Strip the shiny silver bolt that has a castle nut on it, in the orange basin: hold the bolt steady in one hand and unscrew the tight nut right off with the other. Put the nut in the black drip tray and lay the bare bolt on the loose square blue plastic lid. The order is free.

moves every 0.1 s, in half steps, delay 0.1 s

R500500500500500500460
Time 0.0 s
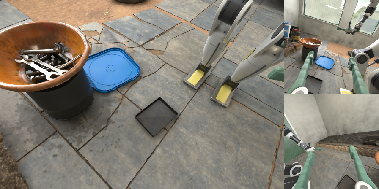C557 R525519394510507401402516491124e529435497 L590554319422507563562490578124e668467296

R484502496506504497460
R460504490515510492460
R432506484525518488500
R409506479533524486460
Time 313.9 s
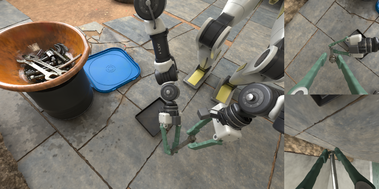C557 R544661281505554416591533526023e513559383 L554627285469595492515513598034e643542252

hold
hold
hold
hold
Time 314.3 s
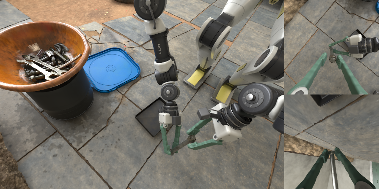C557 R544661281505554416591533526023e513559383 L554627285469595492515513598034e643542252

hold
hold
hold
hold
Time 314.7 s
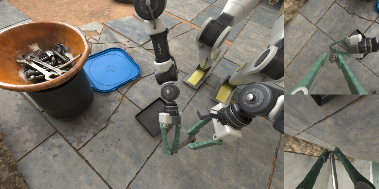C557 R544661281505554416591533526023e513559383 L554627285469595492514513598034e643542252

hold
hold
hold
hold
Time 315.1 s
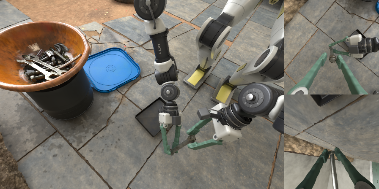C557 R544661281505554416591533526023e513559383 L554627285469595492514513598034e643542252

hold
hold
hold
hold
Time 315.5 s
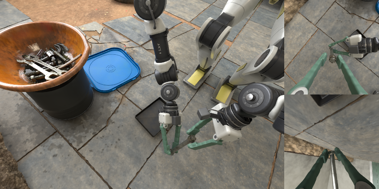C557 R544661281505554416591533526023e513559383 L554627285469595492514513598034e643542252

hold
hold
hold
hold
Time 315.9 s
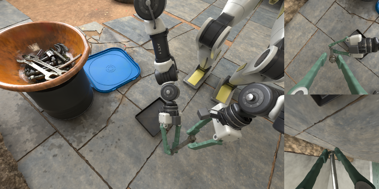C557 R544661281505554416591533526023e513559383 L554627285469595492514513598034e643542252

hold
hold
hold
hold
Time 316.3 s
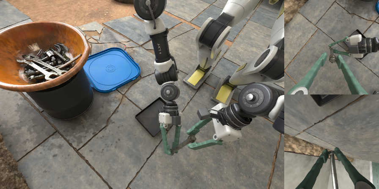C557 R544661281505554416591533526023e513559383 L554627285469595492514513598034e643542252

hold
hold
L502500501500500500465
L505502503
